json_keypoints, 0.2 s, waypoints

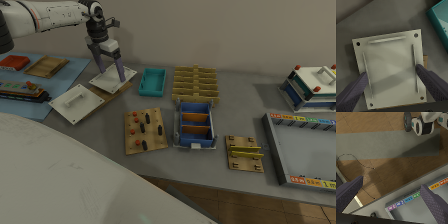R 329 -425 218, 0 0 -100, 30 95 0, 128. L 522 535 41, 0 0 -100, -3 -100 0, 109. Base. Head 29 52. Camera 136 36 495, 54 30 -78, 48 -88 0
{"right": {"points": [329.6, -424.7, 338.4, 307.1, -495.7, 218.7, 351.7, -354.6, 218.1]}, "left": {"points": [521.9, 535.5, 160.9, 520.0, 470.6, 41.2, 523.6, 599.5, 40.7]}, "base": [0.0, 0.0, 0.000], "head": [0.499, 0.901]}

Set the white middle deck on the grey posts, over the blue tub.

{"left": {"points": [521.7, 535.5, 165.9, 520.1, 474.6, 46.1, 523.5, 595.5, 45.7]}, "base": [-0.1, 0.0, 0.000]}
